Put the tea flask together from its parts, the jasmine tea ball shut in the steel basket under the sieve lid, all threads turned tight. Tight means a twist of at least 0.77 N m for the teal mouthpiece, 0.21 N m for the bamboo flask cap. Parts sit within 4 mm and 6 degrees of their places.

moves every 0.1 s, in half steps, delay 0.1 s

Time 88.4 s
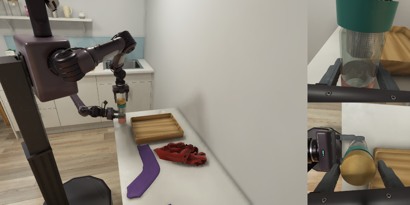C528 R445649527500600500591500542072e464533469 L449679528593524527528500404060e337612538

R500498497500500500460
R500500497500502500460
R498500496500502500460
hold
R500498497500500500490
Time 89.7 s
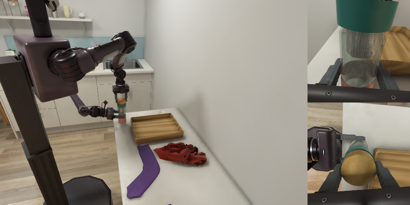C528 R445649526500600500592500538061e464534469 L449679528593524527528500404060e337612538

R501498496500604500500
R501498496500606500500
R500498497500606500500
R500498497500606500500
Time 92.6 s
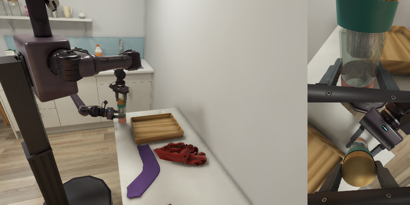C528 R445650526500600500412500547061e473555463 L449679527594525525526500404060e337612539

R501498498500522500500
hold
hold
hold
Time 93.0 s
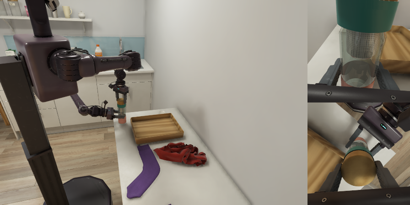C528 R445650526500600500415500552061e473555463 L449679527594525524525500403060e336611539

R500498497501508498500
R500498497501508498519 L498498499500492500528
hold
R500498497500508500500
hold
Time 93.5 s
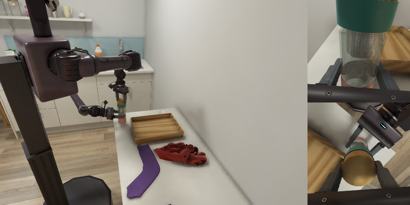C528 R445650526500600500415500553061e473555463 L449679527594525524525500403061e336612539

hold
hold
hold
hold
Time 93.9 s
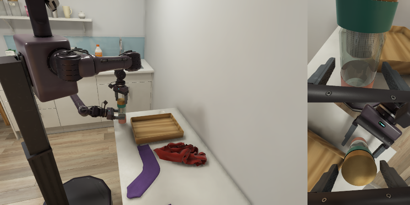C528 R445650526500600500417500555080e473555463 L449679527593525527528500404088e337612538

R500494497 L494498498
R500486497 L485496495
R500472494503500500500e505476497 L472494492
R499456492507500498500e512456486 L458490487
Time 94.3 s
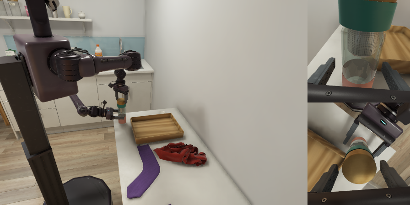C528 R445648526500600500417500556080e473555463 L446678527593525527528500404088e336612538

R500446484514500496500e523454470 L443486483
R501446474520500496500 L429484478499500504500
R504458464526500494500 L428482480499500510500
R508478451531500492500e548506414 L435486481498500511500
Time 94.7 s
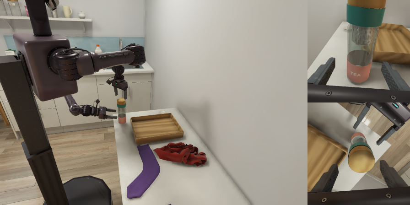C528 R445637523503599513417495555080e478546456 L433675524592527527528500404088e327609540

R510494443535500490500 L452488485498500509500
R508510436536500492500 L469490489499500507500
R507516434533500492500 L484494494
R505518436531500492500
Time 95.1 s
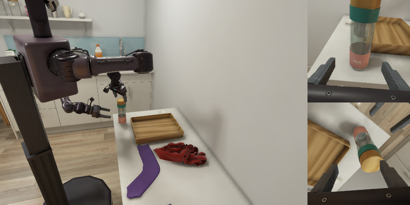C528 R447637510509592538416486553080e488548435 L423673521590534527528501404088e319605544

R503514447528500492500
R501510459521500494500
R501506474513500498500 L498498499
R499502489507500498500
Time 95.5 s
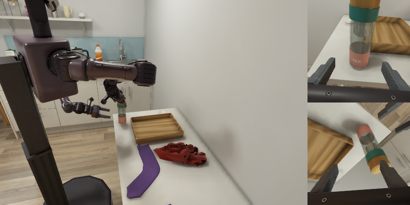C528 R449639499514583554416481550080e492555413 L423673521590534527528501404088e319605544

hold
hold
hold
hold
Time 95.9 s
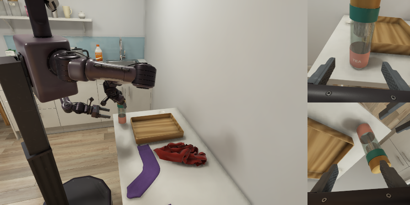C528 R449640499514582556416481550080e491556409 L423673521590534527528501404088e319605544

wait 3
L500500497
R497500500
hold
hold
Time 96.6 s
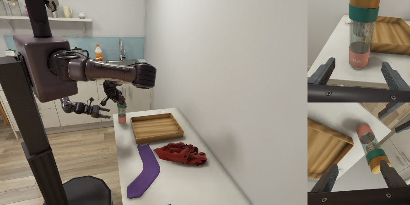C528 R448640499514582556415481550080e491556410 L423673521590534527528501404088e319605544

hold
hold
hold
hold
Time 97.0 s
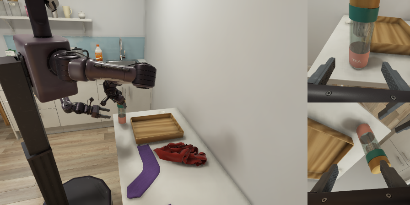C528 R448640499514582556416481550080e491556410 L423673521590534527528501404088e319605544

hold
hold
hold
hold
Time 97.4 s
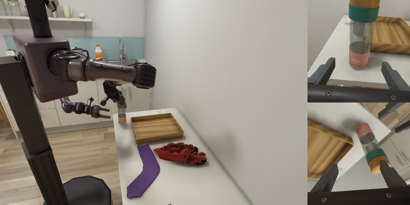C528 R448640499514582556416481550080e491556410 L423673521590534527528501404088e319605544

done
